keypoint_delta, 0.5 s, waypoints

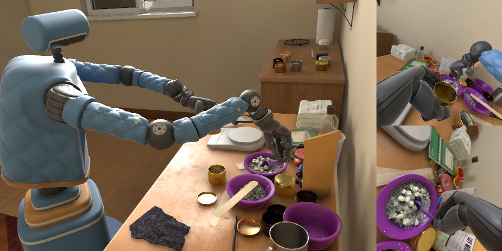R 255 581 907, 13 82 -56, 75 29 59, 0, tips 17 40 123, 24 53 124, 6 53 124, -14 42 56. L 45 514 1078, 18 55 -81, -98 0 -22, 52, tips 16 -10 123, 27 -80 124, 6 -78 124, -14 -43 57. Camera 667, -4 43 90, 100 9 0

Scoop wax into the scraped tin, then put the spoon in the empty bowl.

R474520548544443456535453459t502517493i499489496m500492496r500500500 L483542483512500504484500497t501486499i500508499m499505499r500500500
